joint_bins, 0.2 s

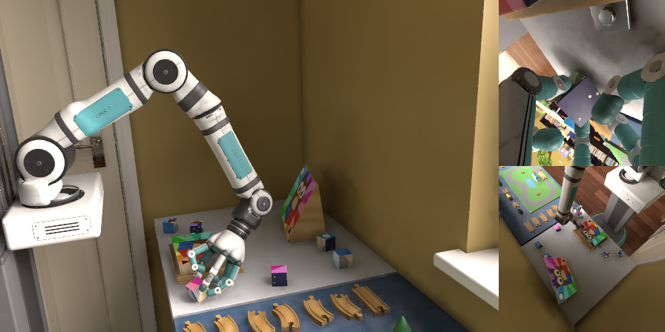R joints 7 53 104 -24 68 80, 391 -133 36, -67 -29 -68, 37 -93 3, 36, tips 0 -32 147, 26 -8 108, 13 19 147, -13 19 147, -25 -8 108. Torso joints 632. Base. Camera 258 -1185 631, 24 93 -27, 96 -26 -6

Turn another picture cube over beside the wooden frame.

128 128 128 128 128 128 75 128 108 131 128 128 128 131 139 131 125 139 131 128 128 128 128 128 128 128
